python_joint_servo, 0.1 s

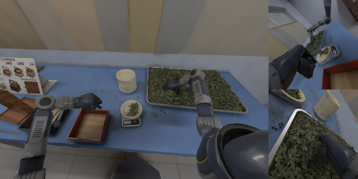R joints 52 51 -36 57 58 -89 -74, 541 -414 798, 0 -11 -99, 59 80 -8, 75, tips 15 1 125, 21 91 125, 4 92 125, -13 95 122, -28 91 108. L joints 56 38 -56 92 96 -86 -73, 452 118 899, 15 -49 -86, 1 87 -49, 0, tips 21 -44 80, 17 -47 124, 6 -43 75, -10 -40 66, -22 -38 60. Torso joints 521. Base. Head -12 47. Camera 111 -17 1382, 67 -14 -73, -21 -98 0
right.servo_j([0.906, 0.894, -0.630, 0.999, 1.014, -1.549, -1.296])
right.gripper.move(0.075)
right.move_thumb(0.015, 0.001, 0.125)
right.move_index(0.021, 0.091, 0.125)
right.move_middle(0.004, 0.092, 0.125)
right.move_ring(-0.013, 0.095, 0.122)
right.move_little(-0.028, 0.091, 0.108)
left.servo_j([0.973, 0.658, -0.973, 1.603, 1.684, -1.500, -1.276])
left.gripper.move(0.000)
left.move_thumb(0.021, -0.044, 0.080)
left.move_index(0.017, -0.047, 0.124)
left.move_middle(0.006, -0.043, 0.075)
left.move_ring(-0.010, -0.040, 0.066)
left.move_little(-0.022, -0.038, 0.060)
torso.move(0.521)
base.move(0.000, 0.000, 0.000)
head.move(-0.209, 0.819)

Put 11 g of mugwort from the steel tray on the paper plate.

right.servo_j([0.915, 0.911, -0.676, 1.002, 1.013, -1.544, -1.274])
right.gripper.move(0.067)
right.move_thumb(0.015, 0.005, 0.125)
right.move_index(0.021, 0.085, 0.125)
right.move_middle(0.004, 0.087, 0.125)
right.move_ring(-0.013, 0.090, 0.122)
right.move_little(-0.028, 0.085, 0.109)
left.move_thumb(0.022, -0.044, 0.080)
left.move_index(0.017, -0.047, 0.125)
left.move_middle(0.006, -0.043, 0.074)
